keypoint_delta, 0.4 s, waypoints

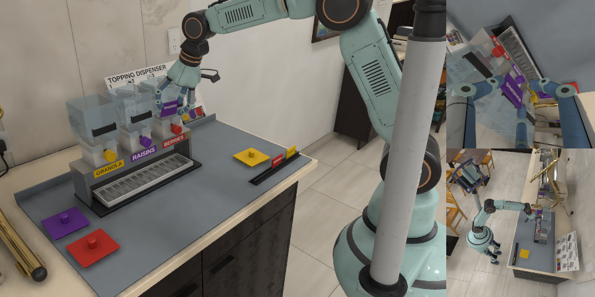R -136 400 975, -33 93 16, -25 7 -96, 54, tips 0 -40 147, 21 12 144, -34 22 147. Base. Camera 698, 1 49 87, 100 -1 0

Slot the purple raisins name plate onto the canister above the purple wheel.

R428485497487498484494494513t500511498i500500500m509486497 B500500500
